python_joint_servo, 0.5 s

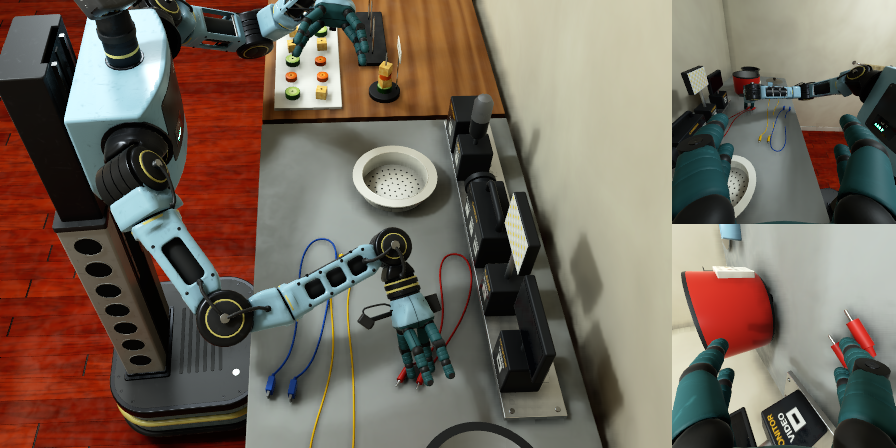R joints 36 48 -35 90 -2 -101 -88, 542 -517 931, 21 -82 -53, -5 53 -85, 112, tips 19 -66 131, 19 66 131, -19 66 131, -19 -66 131. L joints 47 29 -15 103 -63 87 -124, 432 65 1179, -18 -96 -22, -98 16 11, 112, tips 19 66 131, 19 -66 131, -19 -66 131, -19 66 131. Torso joints 674. Base. Camera 332 -1041 1981, 6 63 -77, 99 -10 0
right.servo_j([0.637, 0.846, -0.610, 1.576, -0.029, -1.771, -1.533])
right.gripper.move(0.112)
right.move_thumb(0.019, -0.066, 0.131)
right.move_index(0.019, 0.066, 0.131)
right.move_middle(-0.019, 0.066, 0.131)
right.move_ring(-0.019, -0.066, 0.131)
left.servo_j([0.818, 0.512, -0.259, 1.793, -1.098, 1.524, -2.161])
left.gripper.move(0.112)
left.move_thumb(0.019, 0.066, 0.131)
left.move_index(0.019, -0.066, 0.131)
left.move_middle(-0.019, -0.066, 0.131)
left.move_ring(-0.019, 0.066, 0.131)
torso.move(0.674)
base.move(0.000, 0.000, 0.000)

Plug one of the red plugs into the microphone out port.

right.servo_j([0.486, 0.858, -0.480, 1.720, -0.075, -1.828, -1.163])
